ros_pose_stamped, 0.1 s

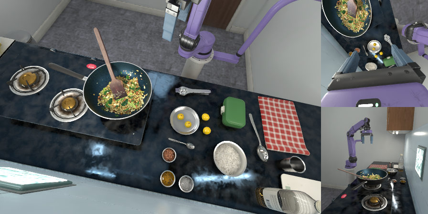R 306 -167 474, 2 -4 -100, -96 27 -3, 94. Camera 702 -162 754, -42 0 -91, -19 98 9
pose: {position: {x: 0.3055, y: -0.1674, z: 0.4739}, orientation: {x: 0.602, y: -0.798, z: 0.020, w: 0.005}}
gripper: {position: 0.0940}

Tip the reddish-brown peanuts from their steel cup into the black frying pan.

pose: {position: {x: 0.3219, y: -0.1597, z: 0.4548}, orientation: {x: 0.635, y: -0.770, z: 0.056, w: 0.010}}
